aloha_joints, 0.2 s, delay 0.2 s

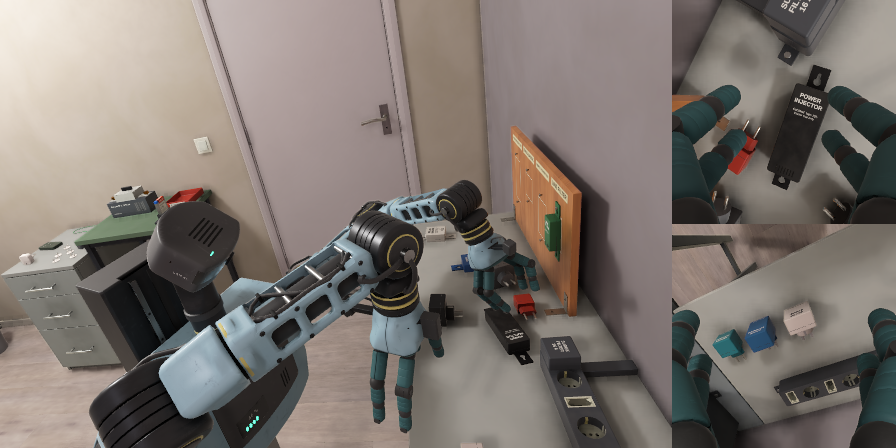R joints 140 3 -106 67 140 -99 -28, 411 33 226, 0 0 -100, 0 100 0, 112, tips 19 -66 131, 19 66 131, -19 66 131, -19 -66 131. L joints 132 85 -107 109 -84 85 -102, 480 384 124, 46 -11 -88, -56 -80 -19, 59, tips 18 38 131, 19 -37 131, -19 -37 131, -19 38 131. Torso joints 482. Base. Camera 625 -337 688, -54 72 -43, 84 50 -21
[2.311, 1.477, -1.873, 1.910, -1.465, 1.478, -1.782, 0.53, 0.018, 0.038, 0.131, 0.019, -0.037, 0.131, -0.019, -0.037, 0.131, -0.019, 0.038, 0.131, 2.441, 0.044, -1.845, 1.176, 2.448, -1.735, -0.490, 1.00, 0.019, -0.066, 0.131, 0.019, 0.066, 0.131, -0.019, 0.066, 0.131, -0.019, -0.066, 0.131, 0.482, 0.000, 0.000, 0.000]

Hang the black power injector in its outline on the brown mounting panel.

[2.216, 1.123, -1.992, 1.627, -1.312, 1.648, -2.005, 0.53, 0.018, 0.038, 0.131, 0.019, -0.038, 0.131, -0.019, -0.037, 0.131, -0.019, 0.038, 0.131, 2.442, 0.043, -1.843, 1.171, 2.450, -1.739, -0.491, 1.00, 0.019, -0.066, 0.131, 0.019, 0.066, 0.131, -0.019, 0.066, 0.131, -0.019, -0.066, 0.131, 0.481, 0.000, 0.000, 0.000]
